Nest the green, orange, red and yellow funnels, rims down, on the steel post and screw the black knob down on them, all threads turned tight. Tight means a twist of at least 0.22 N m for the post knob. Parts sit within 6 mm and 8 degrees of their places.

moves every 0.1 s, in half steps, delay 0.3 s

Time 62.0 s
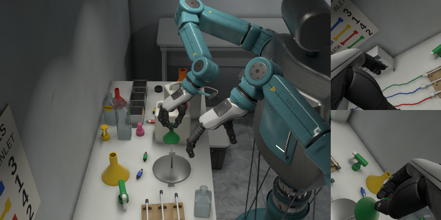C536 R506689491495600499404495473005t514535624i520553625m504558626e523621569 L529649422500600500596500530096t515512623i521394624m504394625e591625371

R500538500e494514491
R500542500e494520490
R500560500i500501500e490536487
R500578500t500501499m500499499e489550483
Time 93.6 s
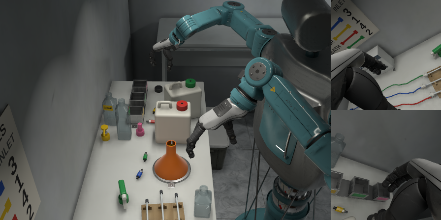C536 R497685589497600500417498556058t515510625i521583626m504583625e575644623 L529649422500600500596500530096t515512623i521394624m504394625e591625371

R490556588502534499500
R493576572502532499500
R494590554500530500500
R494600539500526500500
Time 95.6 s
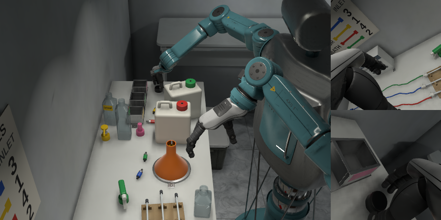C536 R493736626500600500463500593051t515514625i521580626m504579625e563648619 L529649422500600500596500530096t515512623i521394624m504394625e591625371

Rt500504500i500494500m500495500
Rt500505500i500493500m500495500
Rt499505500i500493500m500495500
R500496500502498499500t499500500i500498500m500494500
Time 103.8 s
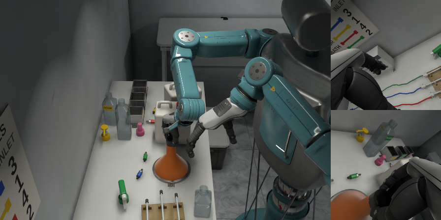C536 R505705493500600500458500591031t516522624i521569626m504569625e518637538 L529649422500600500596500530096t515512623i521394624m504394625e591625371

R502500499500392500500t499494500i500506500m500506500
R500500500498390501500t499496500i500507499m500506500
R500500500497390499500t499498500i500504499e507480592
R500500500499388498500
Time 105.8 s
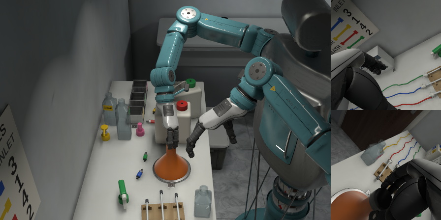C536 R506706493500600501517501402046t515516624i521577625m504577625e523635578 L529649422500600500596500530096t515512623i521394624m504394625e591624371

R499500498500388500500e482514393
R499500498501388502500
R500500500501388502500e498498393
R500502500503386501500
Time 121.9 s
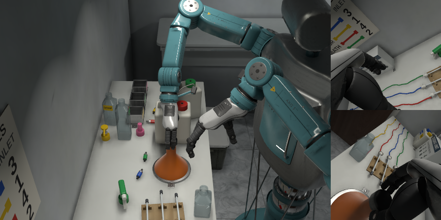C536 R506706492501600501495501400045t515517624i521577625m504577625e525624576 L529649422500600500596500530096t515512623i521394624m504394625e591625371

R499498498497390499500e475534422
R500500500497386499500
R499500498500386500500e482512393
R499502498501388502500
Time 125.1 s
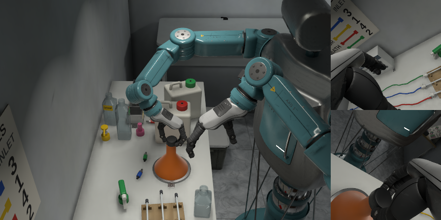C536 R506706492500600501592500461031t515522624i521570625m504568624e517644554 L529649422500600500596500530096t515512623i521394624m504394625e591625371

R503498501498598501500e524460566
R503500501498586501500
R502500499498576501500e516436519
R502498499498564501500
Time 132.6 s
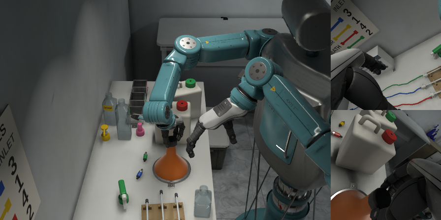C536 R506706493500600500559499581036t515520624i521574625m504569626e519642532 L529649422500600500596500530096t515512623i521394624m504394625e591625371

R500500500500608500500t502508499i499495499m500497499e490508556
R501500502500610500500t502509499i499494499
R501500502500610500500t503511498i499493499e493502589
R501500502500612500500t503513497m501497499
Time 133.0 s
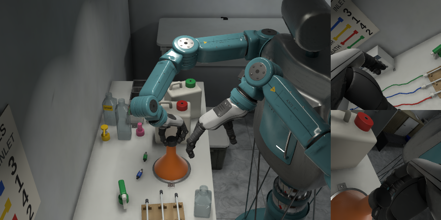C536 R506706492500600500592500540032t514523624i522571625m504569625e518644536 L529649422500600500596500530096t515512623i521394624m504394625e591625371

R501500502500612500500t504515497i500492498e505492604
R501500502500612500500m500496499
R503500501500612500500t504516497i499490498m500495499e521480599
R503500501497608499500
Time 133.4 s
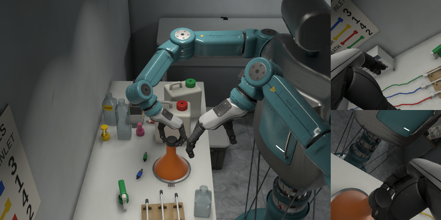C536 R506706492500600501592501461031t514523624i521570625m504568625e517644554 L529649422500600500596500530096t515512623i521394624m504394625e591625371

R503500501497598499500e525460567
R503500501498586501500
R503500501500578500500
R504500498500566500500e513434499 Le500500500
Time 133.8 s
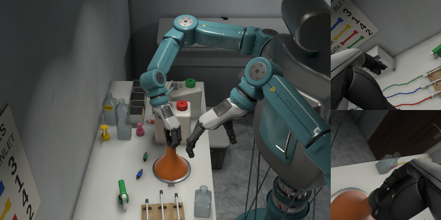C536 R505706492500600501536501407030t514523624i521570625m504568625e521640574 L529649422500600500596500530096t515512623i521394624m504394625e591625371

R504500500500556500500e509442490
R506500500500552500500e505474496
R506500500500554500500e499520513
R506502498500566500500e496560521
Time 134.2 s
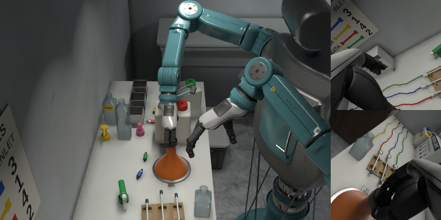C536 R505706493501600501484501401030t514523624i521570625m504568625e525628579 L529649422500600500596500530096t515512623i521394624m504394625e591625371

R504500498500580500500e490566502
R504500498501594502500
R503500497501604502500
R503500497499608503500e471516417
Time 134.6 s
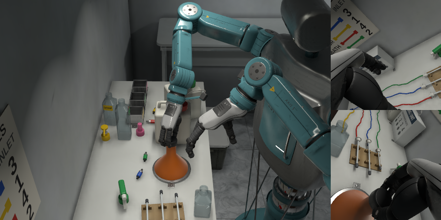C536 R506706493501600501442502418030t513524624i521570625m504568625e525631581 L529649422500600500596500530096t515512623i521394624m504394625e591625371

R503500497501610502500
R503500497503610501500e479502390
R500500496503610501500
R500500496503610501500t505516496e495496398
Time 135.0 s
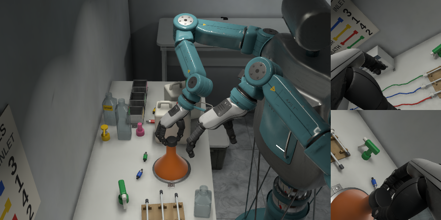C536 R506706493501600500402501480030t514524624i521570625m504568625e520638571 L529649422500600500596500530096t515512623i521394624m504394625e591625371

R501500497503610501500e505468396
R501498497503602501500e511456411
R500498496501586502500e511476437
R498498496501560502500
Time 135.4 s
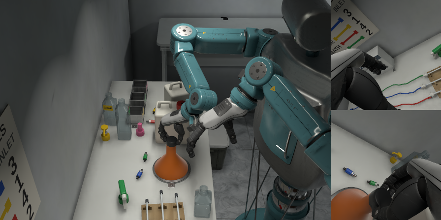C536 R506707493502600500418501557030t514524624i521570625m504568625e517639550 L529649422500600500596500530096t515512623i521394624m504394625e591625371

R499498498501528502500
hold
R497498499500500500500
hold
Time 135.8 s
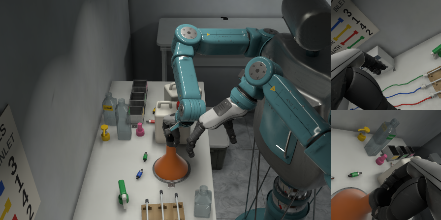C536 R506706493501600500459500591030t514524624i521571625m504568625e519634536 L529649422500600500596500530096t515512623i521394624m504394625e591625371

hold
R497498499500498500500t502508499i500494499m500498500
R497498499500494500500t500499500i500499500m500499500
R499500498500486500500i500501500m500501500
R499500498498472501500t500499500i500502500m500502500
R497500499498438501500t500499500i500502500m500503500
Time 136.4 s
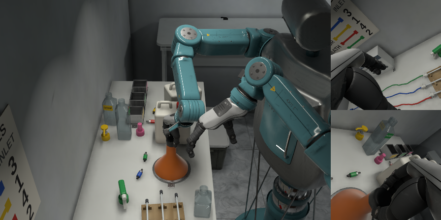C536 R506706493501600501460500592031t514524624i521571626m504569625e519634536 L529649422500600500596500530096t515512623i521394624m504394625e591625371

R497500499500406500500t500497500i500502500m500503500e498472548
R500500500500392500500t500494500i500505500m501507500
R500500500500390500500t501495500i500503500m501505500e502472575
R500500500499388498500
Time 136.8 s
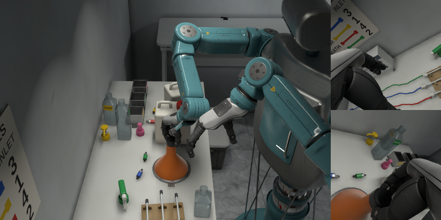C536 R506706493501600500439500579035t514522625i521574626m503571626e519632539 L529649422500600500596500530096t515512623i521394624m504394625e591625371

R501500502499388498500t501499500e512482599
R501500502497390499500
R501500502497390499500e524490596
R501500502499392498500
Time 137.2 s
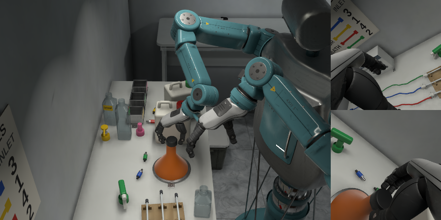C536 R506706492501600501401501511045t515517625i521577626m504577626e519627554 L529649422500600500596500530096t515512623i521394624m504394625e591625371

R500500500499398498500e522474543
R497498499497420499500
R497498499497446499500
R498500501497462499500
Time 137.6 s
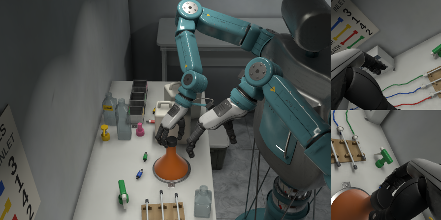C536 R506707493501600502424502435046t515516625i521577626m504577626e524624573 L529649422500600500596500530096t515512623i521394624m504394625e591625371

R498500501500466500500
R496500500500466500500e501486487
R495498498500464500500
R500502500500454500500
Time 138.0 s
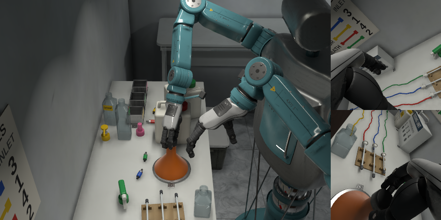C536 R506707493501600500461501408046t515516625i521577626m504577626e526617573 L529649422500600500596500530096t515512623i521394624m504394625e591625371

R501502502500440500500e486614546
R501500502500430500500e486612523
R499500503500420500500
R500500500497404499500
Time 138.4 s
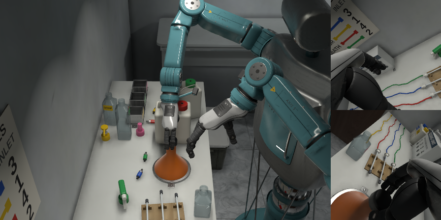C536 R506706492501600501488501401046t515516625i521577626m504577626e525623576 L529649422500600500596500530096t515512623i521394624m504394625e591625371

R499498498497392499500e475534422
R501500497500386500500
R501500497501386502500
R500504500500388500500e488506390
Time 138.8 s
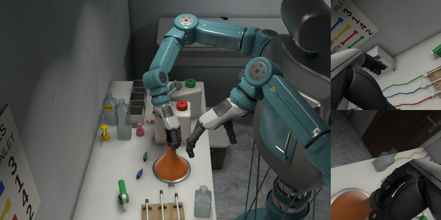C536 R506706493501600501545500411046t515516625i521577626m504577626e521642575 L529649422500600500596500530096t515512623i521394624m504394625e591625371

R498502501501388502500e497488391
R500500500502386504500
R499498498502386504500e509488410
R497500499502388504500
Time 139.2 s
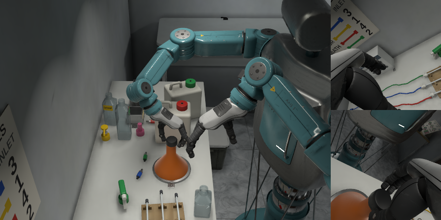C536 R506707492502600499596498472046t515516625i521577626m504577626e517645554 L529649422500600500596500530096t515512623i521394624m504394625e591625371

R496500500502396504500
R498500501503412503500e508482467
R498498501503440503500
R498498501501472502500
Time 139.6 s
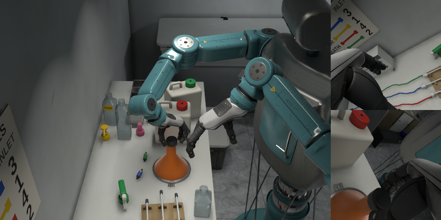C536 R506706492502600499586499552046t515516625i521577626m504577626e518644536 L529649422500600500596500530096t515512623i521394624m504394625e591625371

hold
hold
hold
Rt500506500i500494500m500494500
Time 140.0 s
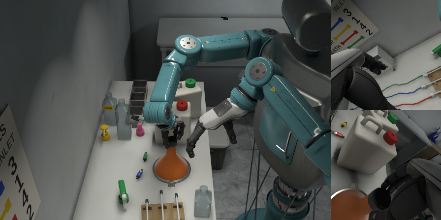C536 R506706492501600500554499584046t515516625i521577626m504577626e519641532 L529649422500600500596500530096t515512623i521394624m504394625e591625371

R500500500500502500500
Rt500505500i500494500m500494500
R500502500500504500500t500505500i500494500m500494500
Rt500499500i500498500m500494500
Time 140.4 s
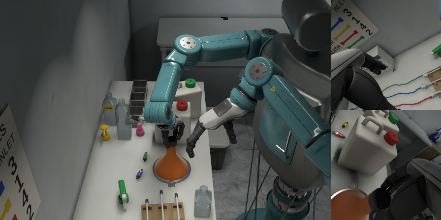C536 R506706492501600500554499584040t515519625i521574626m504574626e519641532 L529649422500600500596500530096t515512623i521394624m504394625e591625371

R500500500500508500500m500494499
R500500500500520500500t501512498i500491498m500497499
R499502498501536502500t502524494i500484496m500494497
R499500498501562502500t503528492i499482495m500493497
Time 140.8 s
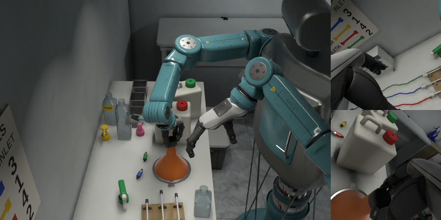C536 R506706493501600500556499583034t515520625i521571626m504568626e519641532 L529649422500600500596500530096t515512623i521394624m504394625e591625371

R498500501500588500500t502521494i499485496m500494497e492510533
R498500501500602500500
R500500500500604500500t503522494i499484495m500493497e491504568
R500500500500604500500t503525493i499482494m500492497
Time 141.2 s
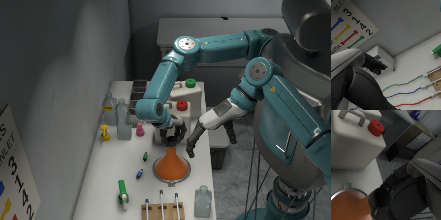C536 R506706492500600500581500558030t515523624i521570626m504567625e519643534 L529649422500600500596500530096t515512623i521394624m504394625e591625371

R501500502500602500500t504528492i499481494m500492497e498496591
R501500502500602500500t504529491i499480494m501491497
R501500502498604501500e511488601
R501500502498604501500
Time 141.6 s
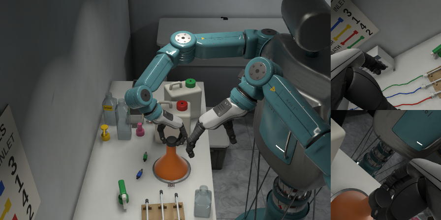C536 R506707492500600501599500486030t515523624i521569625m504567625e517644547 L529649422500600500596500530096t515512623i521394624m504394625e591625371

R501500502500604500500
R503500501500602500500e525466576
R503500501498596501500
R503500501498580501500
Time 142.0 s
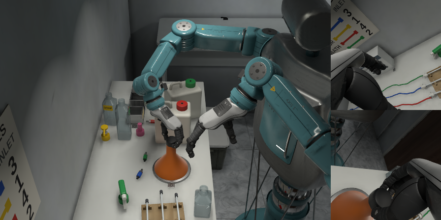C536 R506707492500600501562501421030t514523624i522569625m504567625e519642567 L529649422500600500596500530096t515512623i521394624m504394625e591625371

R503500501500560500500e512444508
R504500498500550500500
R504500500501548502500e508438484
R504500500500548500500e506466493
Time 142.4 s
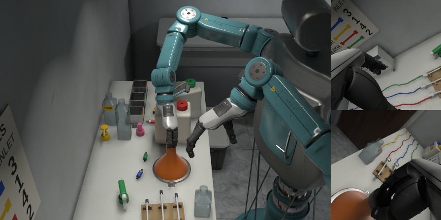C536 R505707493501600500502500400030t514523624i522569625m504567625e524634579 L529649422500600500596500530096t515512623i521394624m504394625e591625371

R504500500502550499500e500508506
R504500498500550500500e497542519 Le500500500
R504500498501552502500t506529491e495558519
R504500498501566502500e490558502
